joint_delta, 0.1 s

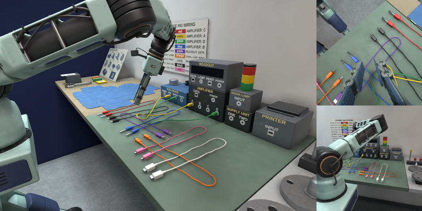R joints 36 68 79 85 -43 89 -108, 485 118 116, -37 21 -91, 47 88 1, 28. Torso joints 305. Base. Camera 131 -537 355, 54 77 -35, 81 -58 -3

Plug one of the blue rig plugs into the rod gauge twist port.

R491517504538454551358500 B500500500
